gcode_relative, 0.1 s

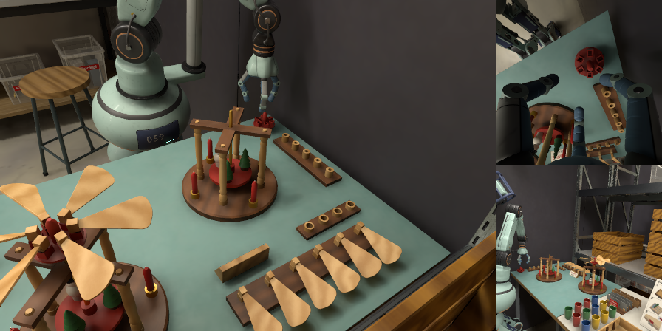R 225 275 921, 0 -1 -100, 82 57 -1, 70, tips 0 -43 146, 38 22 147, -37 21 147. Base. Camera 1016 -296 1432, -65 44 -62, 54 84 4

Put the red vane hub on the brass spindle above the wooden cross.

G91 G1 X-1.5 Y7.3 Z-5.5 A0.4 B-0.1 C0.6 S69.9
